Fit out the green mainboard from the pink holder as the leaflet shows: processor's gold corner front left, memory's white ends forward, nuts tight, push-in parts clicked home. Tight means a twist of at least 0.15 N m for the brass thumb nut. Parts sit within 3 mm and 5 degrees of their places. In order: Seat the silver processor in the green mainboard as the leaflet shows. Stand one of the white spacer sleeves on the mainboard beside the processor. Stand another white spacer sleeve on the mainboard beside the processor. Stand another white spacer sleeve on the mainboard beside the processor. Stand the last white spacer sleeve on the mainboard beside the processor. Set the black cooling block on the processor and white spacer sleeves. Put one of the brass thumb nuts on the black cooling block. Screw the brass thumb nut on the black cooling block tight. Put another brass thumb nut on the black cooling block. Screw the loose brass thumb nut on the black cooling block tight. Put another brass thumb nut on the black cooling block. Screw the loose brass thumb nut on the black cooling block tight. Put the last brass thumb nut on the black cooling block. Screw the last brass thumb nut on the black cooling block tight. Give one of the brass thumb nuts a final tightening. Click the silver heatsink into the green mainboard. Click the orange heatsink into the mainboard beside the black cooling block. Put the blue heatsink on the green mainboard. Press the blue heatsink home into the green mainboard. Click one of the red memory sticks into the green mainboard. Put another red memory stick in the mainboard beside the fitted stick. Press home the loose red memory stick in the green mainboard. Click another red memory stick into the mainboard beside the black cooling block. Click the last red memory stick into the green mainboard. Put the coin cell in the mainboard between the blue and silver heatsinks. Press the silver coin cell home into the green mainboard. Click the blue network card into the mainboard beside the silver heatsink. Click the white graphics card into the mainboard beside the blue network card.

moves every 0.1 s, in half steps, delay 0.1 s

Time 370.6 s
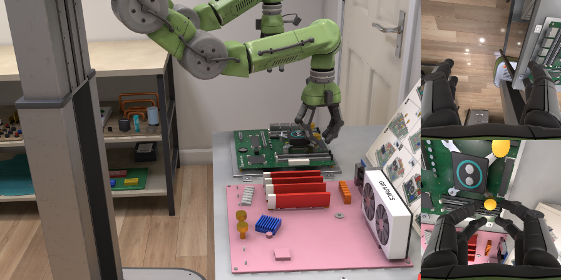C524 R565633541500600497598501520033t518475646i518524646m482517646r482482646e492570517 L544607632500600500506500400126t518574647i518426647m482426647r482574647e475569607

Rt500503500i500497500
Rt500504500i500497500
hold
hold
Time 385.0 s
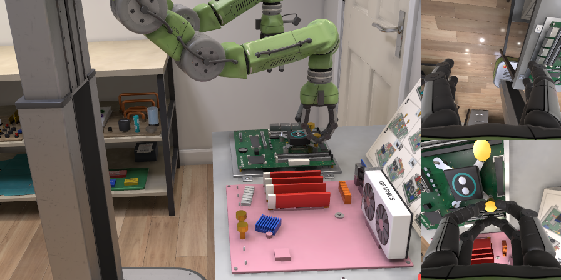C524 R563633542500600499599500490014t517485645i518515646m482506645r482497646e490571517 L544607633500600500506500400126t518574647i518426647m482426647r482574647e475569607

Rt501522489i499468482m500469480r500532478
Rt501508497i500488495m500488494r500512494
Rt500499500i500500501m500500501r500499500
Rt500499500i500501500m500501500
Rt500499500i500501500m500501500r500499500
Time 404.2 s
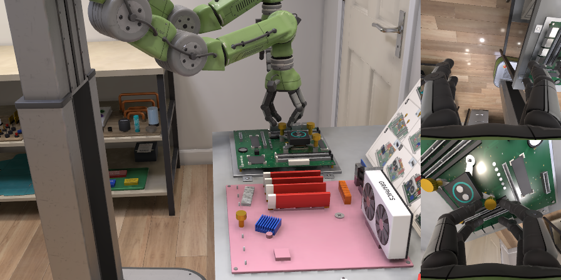C524 R545632569505600499404505526029t518478646i518523647m482522647r482477646e479570525 L544607632500600500506500400126t518574647i518426647m482426647r482574647e475570607

R482498495499380501500
R482498492497380500500
R484498488497380500500
R484500485496380501500
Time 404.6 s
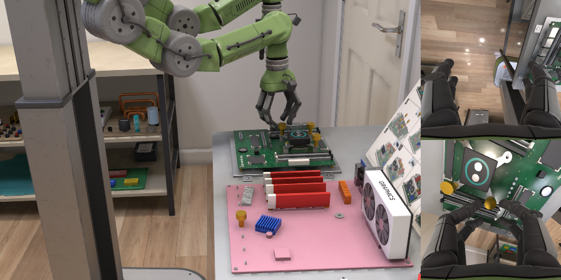C524 R542632569504600501412504453029t518478646i518523647m482522647r482477646e477570523 L544607632500600500506500400126t518574647i518426647m482426647r482574647e475570607

R489500483497382500500
R492500483497380500500
R495498480497380500500
R498498480496380501500
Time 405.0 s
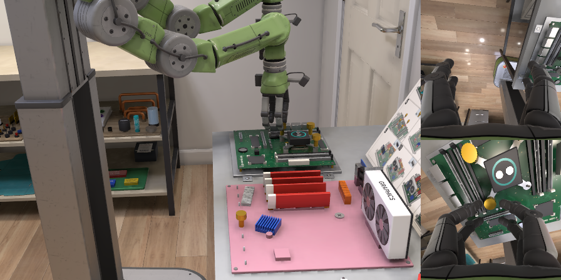C524 R540632566503600502478502403029t518478646i518523647m482522647r482477646e474570521 L544607632500600500506500400126t518574647i518426647m482426647r482574647e475570607

R504500480496380501500
R508502482497380500500
R511502485499380501500
R510500488497388500500
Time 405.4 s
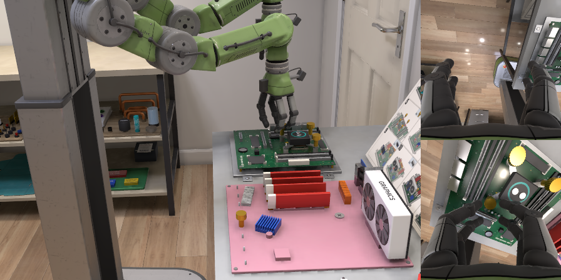C524 R540632562501600501559500419029t518478646i518523647m482522647r482477646e475567520 L544607632500600500506500400126t518574647i518426647m482426647r482574647e475570607

R507500493497428500500
R502500496
R499498499500496500500
hold
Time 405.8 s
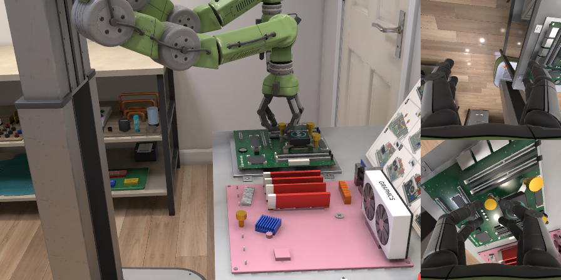C524 R542632561500600500592499461029t518478646i518523647m482522647r482477646e477565520 L544607632500600500506500400126t518574647i518426647m482426647r482574647e475570607

hold
R497500497t500501500i500497500m500497500r500502500
Rt500504500i500495500m500495500r500504500
Ri500495500m500495500
Rt500504500i500495500m500496500r500504500
Rt500503500r500504500
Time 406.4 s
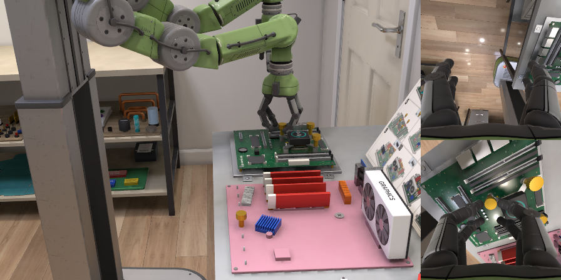C524 R542632561500600500592500461022t518481646i518519647m482518647r482480646e476565520 L544607632500600500506500400126t518574647i518426647m482426647r482574647e475570607

Rt500509497i500485494m500486494r500514495
Rt500518491i500472485m500473486r500526487
Rt500521489i500468482m500471484r500527485
R497498500500504500500t500518492i500472486m500485492r500515492
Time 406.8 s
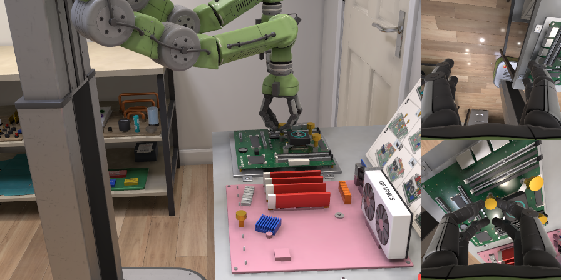C524 R542633561500600500592500461016t518484645i518516646m482505641r482494641e476565520 L544607632500600500506500400126t518574647i518426647m482426647r482574647e475570607

R496496501501524499500t500515493i500475488m500488494r500512494
R493498504501550499500t500514494i500476489m500489495r500511495
R488498508503580500500i500477489m500490495r500510495
R488498511504604499500t500514494i500478490m500490495
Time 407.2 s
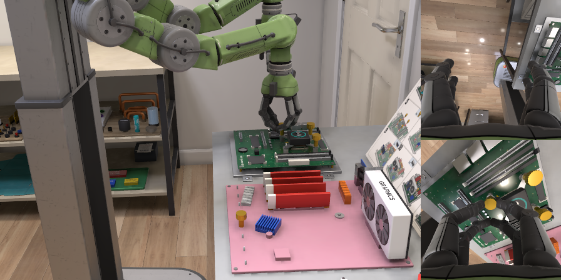C524 R541633561501600500580500440016t518484645i518516646m482505642r482493642e476567520 L544607632500600500506500400126t518574647i518426647m482426647r482574647e475570607

R488498514504618499500t500513495r500509496
R492498515504620499500i500479491m500491496
R496498517503620500500
R499498517503620500500i500480491m500492496r500508496
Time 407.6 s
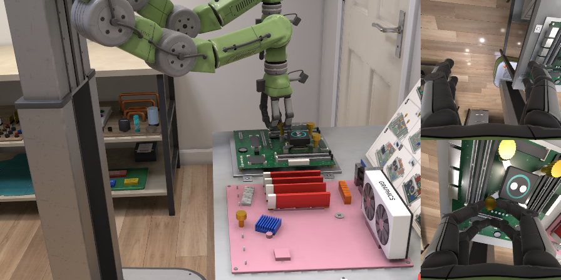C524 R539633565502600502510502401016t518483646i518516646m482505642r482493642e474569520 L544607632500600500506500400126t518574647i518426647m482426647r482574647e475570607

R504498516503620500500t501513495i500481492
R508498514503620497500t501512495i500482492m500493497r500507497
R511498512503620497500
R514498509504622499500i500482493r500506497
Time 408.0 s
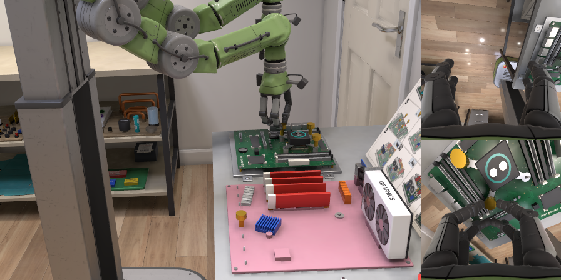C524 R540633568503600501439503421017t518483646i518516646m482505642r482493642e475571522 L544607632500600500506500400126t518574647i518426647m482426647r482574647e475570607

R515498505504620499500i500483493m500494497
R517498501503620500500
R517498495501620499500t500511495
R517498492501620499500
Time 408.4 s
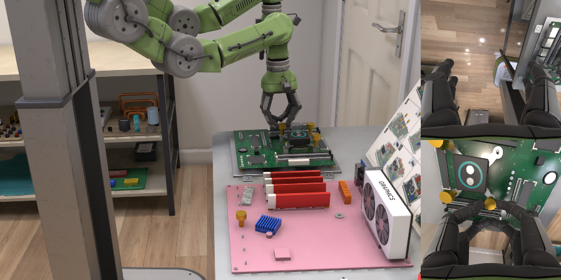C524 R544633570504600500400504494017t518483646i518516646m482505642r482493642e478571524 L544607632500600500506500400126t518574647i518426647m482426647r482574647e475570607

R515498489503620497500
R513498485504622499500
R509498481504620499500t500513495i500482493m500493497r500507497
R507498480503620500500i500481492m500492496r500508496
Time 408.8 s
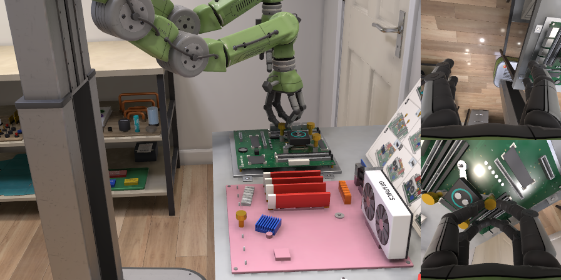C524 R547633569504600498431504572017t518483646i518516646m482505642r482493642e481571525 L544607632500600500506500400126t518574647i518426647m482426647r482574647e475570607

R502498479501620499500
R498498477503622500500
R494498479503620500500t501512495i499482493m500493497r500507497
R490498480503620500500
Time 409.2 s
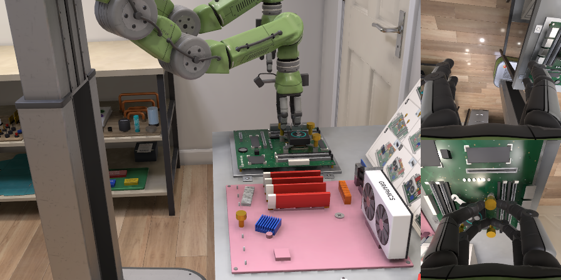C524 R549633565503600498509502600016t518484646i518516646m482505642r482493642e482572524 L544607632500600500506500400126t518574647i518426647m482426647r482574647e475570607

R487498482503620500500
R484498485503620500500t500511496i499483493m500494498r500506498
R481498488503620500500
R481500491503612500500t500510496m500495498r500505498
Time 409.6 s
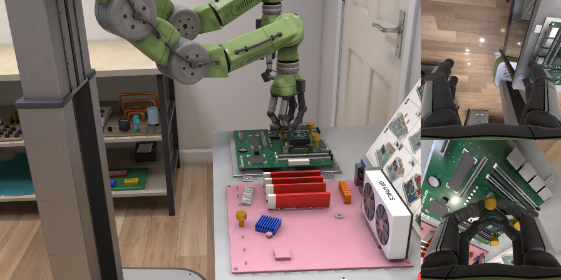C524 R546633561501600498587500549017t518484646i518516646m482505642r482493643e480575521 L544607632500600500506500400126t518574647i518426647m482426647r482574647e475570607

R486498497501572499500t500509496i499485494m500496498r500504498
R493498498i499486494m500497498r500503498
R496498498500504500500t500508497i499487495m500498499r500502499
Ri499487495
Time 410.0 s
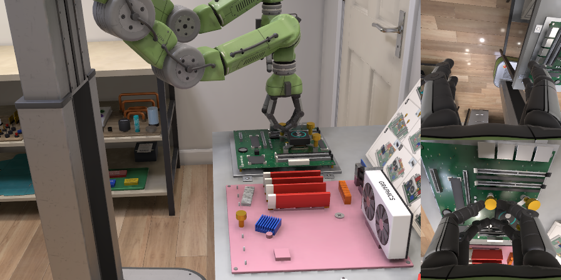C524 R544633561501600499600499508017t518484646i518516646m482505642r482492643e478576521 L544607632500600500506500400126t518574647i518426647m482426647r482574647e475570607

R499498499t500506498i499489496
Rt500502500i500496499m500499500r500501500
Rt500499500i500501500m500501500r500499500
Ri500501500m500501500r500499500
Rt500498500i500502500m500502500r500498500
Rt500498500i500502500m500503500r500497500
Rt500497500i500503500m500504500r500496500
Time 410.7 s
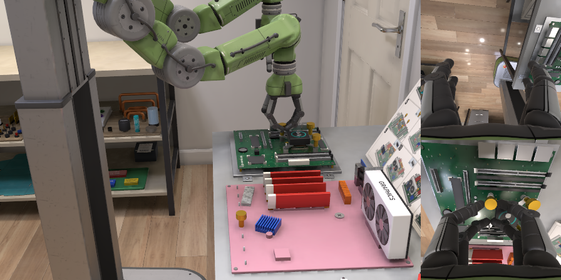C524 R544633561500600499600500508021t518482646i518519647m482507643r482491643e479576521 L544607632500600500506500400126t518574647i518426647m482426647r482574647e475570607

Rm500508501r500494501
Ri500502500m500510503r500492502
Rt500499500m500510503r500492503
R499498499500496500500m500507502
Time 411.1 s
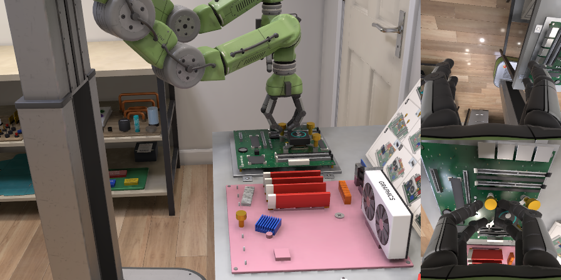C524 R544633561500600499600500508027t518479646i518522647m482514644r482484644e479576521 L544607632500600500506500400126t518574647i518426647m482426647r482574647e475570607

R501498499500476500500m500505501r500496501
R506498500500452500500r500498501
R508496503499420501500
R512494508497394500500
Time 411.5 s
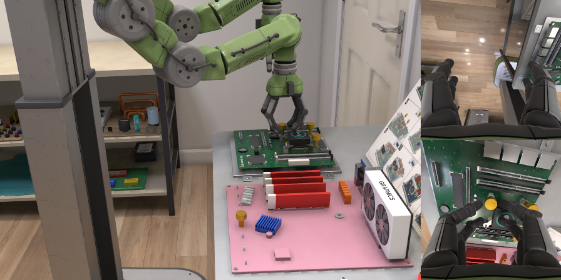C524 R545633561500600499597500525028t518478646i518522647m482522646r482478646e479575521 L544607632500600500506500400126t518574647i518426647m482426647r482574647e475570607

R512494510497382500500
R508496512497380500500
R505498514497380500500
R501500516497380500500
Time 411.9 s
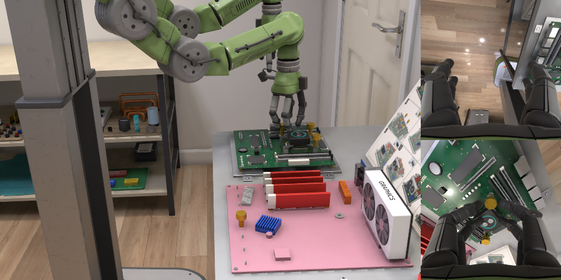C524 R548632563502600497550501586028t518478646i518522647m482522646r482478647e481573523 L544607632500600500506500400126t518574647i518426647m482426647r482574647e475570607

R499498517497382500500
R495498515497382500500
R491498514497380500500
R487500512496380501500
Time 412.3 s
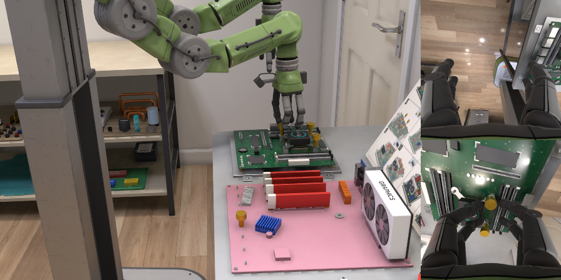C524 R548632567504600498458504591028t518478646i518522647m482522646r482478647e481571525 L544607632500600500506500400126t518574647i518426647m482426647r482574647e475570607

R483500511496380501500
R483498508499380501500
R481498503499380501500
R480498499497380500500
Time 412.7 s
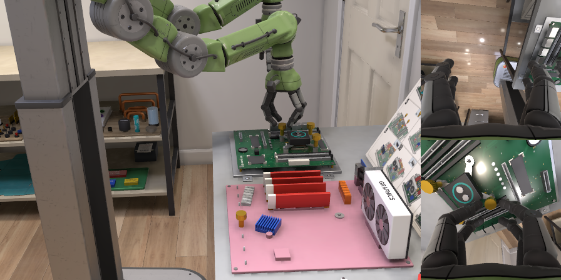C524 R545632569504600499407505537028t518478646i518522647m482522646r482478647e480571525 L544607632500600500506500400126t518574647i518426647m482426647r482574647e475570607

R479500495497380500500
R480500493497380500500
R484500488497380500500
R485500487496382501500
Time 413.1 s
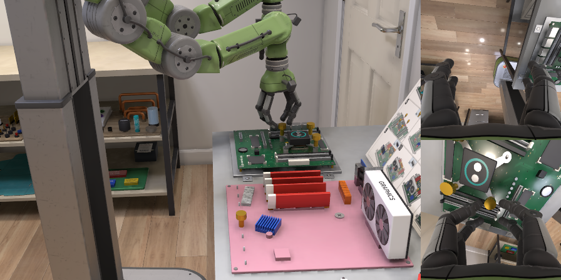C524 R541632569504600501417504444028t518478646i518522647m482522646r482478647e476571522 L544607632500600500506500400126t518574647i518426647m482426647r482574647e475570607

R489498483496382501500
R491498481497380500500
R495498480499380501500
R498500480497380500500
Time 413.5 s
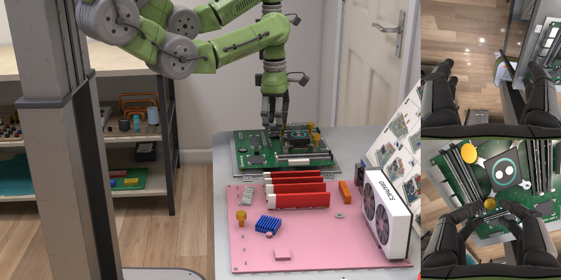C524 R540632566503600502477502403028t518478646i518522647m482522646r482478647e474571521 L544607632500600500506500400126t518574647i518426647m482426647r482574647e475570607

R505500482497380500500
R508500482496380501500
R511500485496380501500
R510502488497388500500
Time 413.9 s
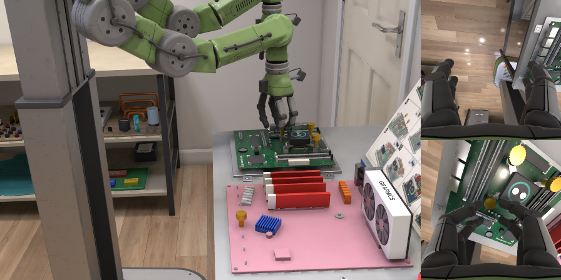C524 R540632562501600501558500419028t518478646i518522647m482522646r482478647e475569520 L544607632500600500506500400126t518574647i518426647m482426647r482574647e475570607

R507502493500428500500
R502500496500470500500
hold
hold
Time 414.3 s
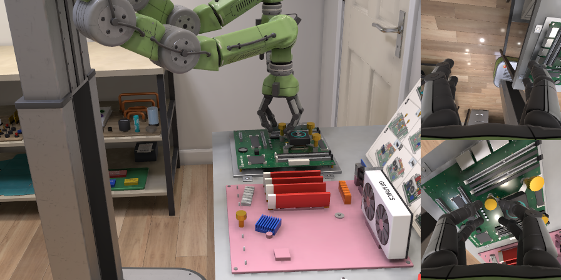C524 R542633561500600500592500460028t518478646i518522647m482522646r482478647e476567520 L544607632500600500506500400126t518574647i518426647m482426647r482574647e475570607

Rt500502501i500497500m500498501r500503500
R499498499t500504501i500495500m500496501r500505500
Rt500504500i500495500m500495500r500505500
Rt500501500i500499500m500498500r500502500
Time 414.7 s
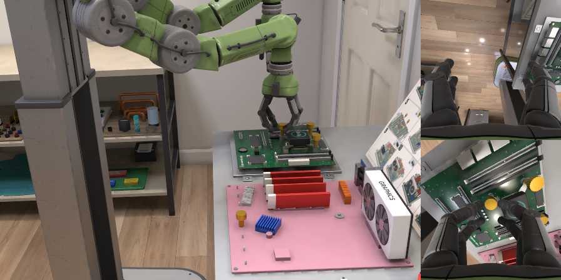C524 R542633561500600500592500461022t518481647i518519647m482520647r482481647e476567520 L544607632500600500506500400126t518574647i518426647m482426647r482574647e475570607

Rt500507498i500490497m500490497r500509497
Rt500513495i500482493m500482493r500517493
R497498500500504500500t500517493i500477490m500478490r500522490
R494498500500524500500t500514494i500480491m500487494r500513494
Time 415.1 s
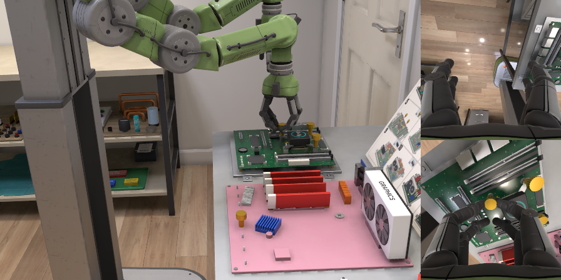C524 R542633561500600500592500460017t518484646i518516646m482507643r482493643e476567520 L544607632500600500506500400126t518574647i518426647m482426647r482574647e475570607

R491498502501550499500t500512496i500482493m500494498r500507498
R488498505501582499500t501510496i500485494m500497499r500503499
R487498509504606499500t501509497i500487496m500499500r500501500
R488498514504618499500t500507498i500490497m500501501r500499501
